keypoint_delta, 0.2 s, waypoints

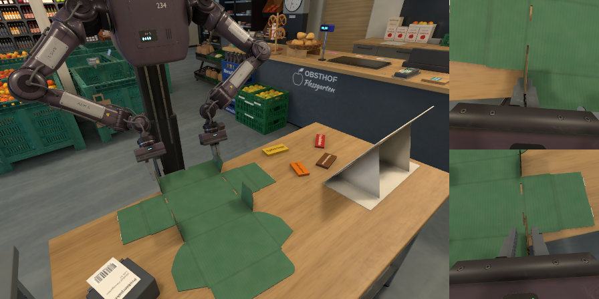R -283 558 728, 28 81 -51, -89 1 -46, 24. L -59 578 863, 14 93 -33, -88 -4 -48, 2. Base. Camera 1427, -2 53 85, 100 5 0

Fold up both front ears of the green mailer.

R497519505506489487506490487 L526489455472516562464515558 B500501500
